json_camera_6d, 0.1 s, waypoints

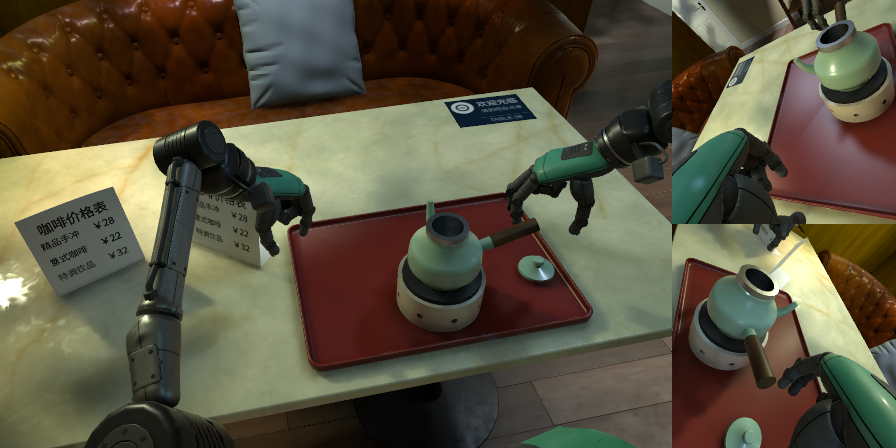R 317 -6 769, 5 75 66, -90 -25 35, 66, tips 15 6 124, 24 87 126, 7 87 125, -10 40 66, -21 39 60. L -69 20 744, 5 76 65, -71 48 -50, 25, tips 15 -19 125, 15 -74 126, 6 -44 74, -10 -40 66, -22 -39 59. Base. Camera 651, -4 -74 -67
{"right": {"position": [0.317, -0.006, 0.769], "rotation": [-0.423, 0.610, -0.670, -0.905, -0.245, 0.348], "gripper": 0.066, "thumb": [0.015, 0.006, 0.124], "index": [0.024, 0.087, 0.126], "middle": [0.007, 0.087, 0.125], "ring": [-0.010, 0.040, 0.066], "little": [-0.021, 0.039, 0.060]}, "left": {"position": [-0.069, 0.020, 0.744], "rotation": [0.697, 0.442, -0.564, -0.715, 0.484, -0.505], "gripper": 0.025, "thumb": [0.015, -0.019, 0.125], "index": [0.015, -0.074, 0.126], "middle": [0.006, -0.044, 0.074], "ring": [-0.010, -0.040, 0.066], "little": [-0.022, -0.039, 0.059]}, "base": [0.000, 0.000, 0.000]}

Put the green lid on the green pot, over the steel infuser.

{"right": {"position": [0.325, 0.010, 0.788], "rotation": [-0.459, 0.606, -0.650, -0.887, -0.268, 0.376], "gripper": 0.066, "thumb": [0.015, 0.005, 0.124], "index": [0.024, 0.087, 0.126], "middle": [0.007, 0.087, 0.125], "ring": [-0.010, 0.040, 0.065], "little": [-0.021, 0.039, 0.060]}, "left": {"position": [-0.069, 0.020, 0.744], "rotation": [0.697, 0.437, -0.569, -0.715, 0.480, -0.508], "gripper": 0.026, "thumb": [0.015, -0.020, 0.125], "index": [0.015, -0.075, 0.126], "middle": [0.007, -0.044, 0.074], "ring": [-0.010, -0.040, 0.065], "little": [-0.021, -0.039, 0.059]}, "base": [0.000, 0.000, 0.000]}
